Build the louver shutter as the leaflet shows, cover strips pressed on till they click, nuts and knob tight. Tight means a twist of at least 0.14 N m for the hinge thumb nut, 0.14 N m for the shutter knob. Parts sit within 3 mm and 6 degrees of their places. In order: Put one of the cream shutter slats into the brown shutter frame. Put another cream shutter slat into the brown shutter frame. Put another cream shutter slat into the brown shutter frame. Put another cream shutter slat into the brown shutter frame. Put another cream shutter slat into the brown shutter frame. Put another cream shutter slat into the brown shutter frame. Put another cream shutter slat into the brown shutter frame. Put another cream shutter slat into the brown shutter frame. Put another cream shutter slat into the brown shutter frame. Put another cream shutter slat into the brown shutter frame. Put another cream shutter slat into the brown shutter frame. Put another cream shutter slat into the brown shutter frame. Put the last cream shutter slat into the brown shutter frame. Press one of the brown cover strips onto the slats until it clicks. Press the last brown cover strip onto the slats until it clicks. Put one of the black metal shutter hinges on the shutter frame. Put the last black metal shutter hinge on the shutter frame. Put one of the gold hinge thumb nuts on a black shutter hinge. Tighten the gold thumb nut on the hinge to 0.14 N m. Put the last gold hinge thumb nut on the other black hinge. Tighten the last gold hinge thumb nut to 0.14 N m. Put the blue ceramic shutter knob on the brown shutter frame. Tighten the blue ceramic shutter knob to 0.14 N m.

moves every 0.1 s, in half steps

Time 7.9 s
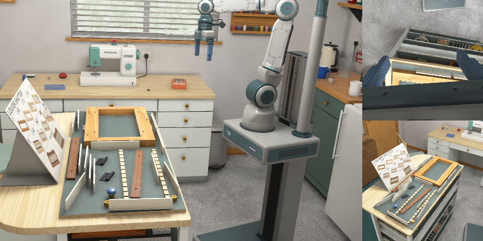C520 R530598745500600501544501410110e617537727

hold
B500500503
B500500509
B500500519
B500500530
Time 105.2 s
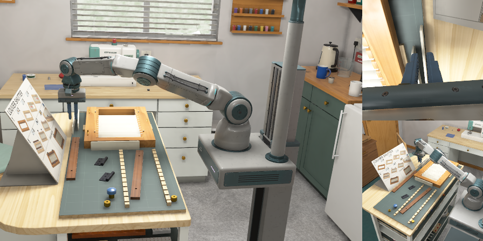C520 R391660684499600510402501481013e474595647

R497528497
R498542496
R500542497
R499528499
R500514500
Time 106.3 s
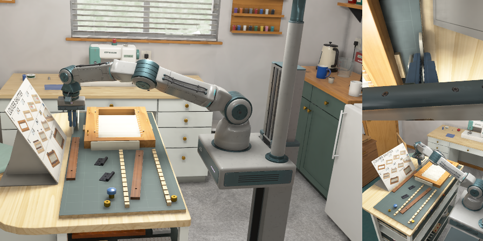C520 R391669683499600510402501481004e473598646

hold
R501484499
R501456499
R509430511499492504500
R522418532498480511500
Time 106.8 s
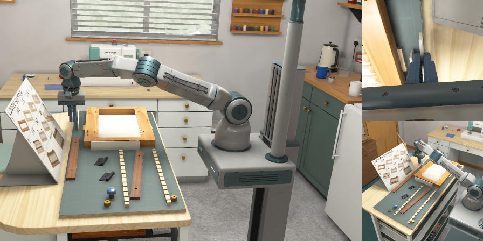C520 R391661684498600509402500479004e474594647

R540436557494462519500e544408503
R557468577491446524500
R567496590488438527500
R571504591485436527500
R574504588480434525500
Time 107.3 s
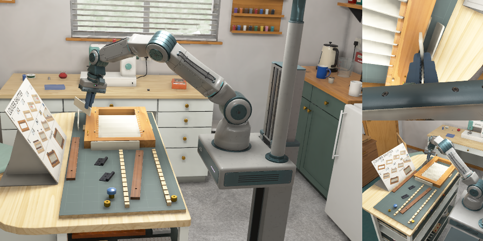C520 R405653703475597494424477439004e487570657

R574504585475434524500
R575502586474434522500e523496625
R577502588472434518500
R579502585471434514500
R582502588468434511500
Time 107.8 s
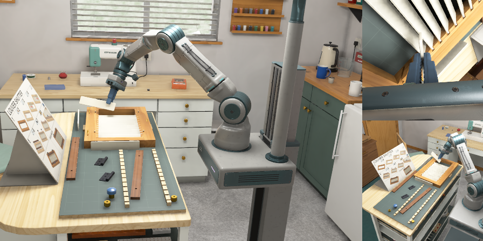C520 R423654722472587460468453418004e494571689

R584504586466434507500
R585508582468436503500
R571522555473448500500
R549536518483470498500
R524534489493486499500
